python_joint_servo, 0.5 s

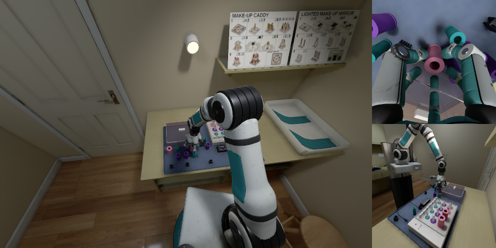R joints -27 37 112 0 32 -61, 497 223 78, 0 0 -100, 4 100 0, 47, tips 0 -31 147, 32 -10 146, 19 27 147, -17 25 146, -31 -11 146. Torso joints 746. Base. Camera 19 201 868, 64 10 -76, 16 -99 0
arm.servo_j([-0.473, 0.638, 1.947, -0.006, 0.554, -1.058])
arm.gripper.move(0.047)
arm.move_thumb(0.000, -0.031, 0.147)
arm.move_index(0.032, -0.010, 0.146)
arm.move_middle(0.019, 0.027, 0.147)
arm.move_ring(-0.017, 0.025, 0.146)
arm.move_little(-0.031, -0.011, 0.146)
torso.move(0.746)
base.move(0.000, 0.000, 0.000)

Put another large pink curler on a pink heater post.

arm.servo_j([-0.472, 0.659, 1.943, -0.006, 0.540, -1.059])
arm.gripper.move(0.030)
arm.move_thumb(0.000, -0.022, 0.147)
arm.move_index(0.024, -0.008, 0.146)
arm.move_middle(0.014, 0.019, 0.147)
arm.move_ring(-0.013, 0.018, 0.146)
arm.move_little(-0.024, -0.008, 0.147)
